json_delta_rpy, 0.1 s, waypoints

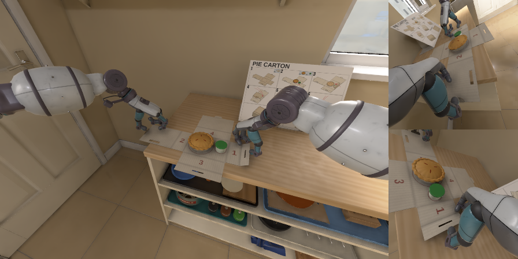R 730 25 10, -10 -15 -98, 65 74 -17, 31, tips 24 22 135, 24 93 138, 8 54 93. L 668 444 15, 1 2 -100, -49 87 1, 31, tips 24 -23 136, 24 -94 137, 8 -55 93. Base. Head 25 38. Camera 253 36 450, 71 33 -62, 42 -91 0

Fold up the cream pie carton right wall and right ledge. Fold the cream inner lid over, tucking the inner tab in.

{"right": {"position": {"x": -0.4, "y": -1.0, "z": -2.9}, "rotation": {"roll": 0.4, "pitch": -0.1, "yaw": 0.1}, "grip": 0.28, "thumb": {"thumb_x": 0.5, "thumb_y": 0.2, "thumb_z": -0.2}, "index": {"index_x": -1.0, "index_y": 3.7, "index_z": 1.0}, "middle": {"middle_x": 0.7, "middle_y": -0.3, "middle_z": 0.5}}, "left": {"position": {"x": -7.4, "y": 16.1, "z": 10.0}, "rotation": {"roll": -0.8, "pitch": -0.8, "yaw": 9.0}, "thumb": {"thumb_x": 0.8, "thumb_y": -0.8, "thumb_z": -1.1}, "index": {"index_x": 0.2, "index_y": -0.7, "index_z": 0.8}, "middle": {"middle_x": -0.1, "middle_y": 0.7, "middle_z": 1.0}}, "base": {"forward": -0.1, "left": 0.0, "turn_left": 0.0}, "head": {"pan": -0.1, "tilt": 0.0}}
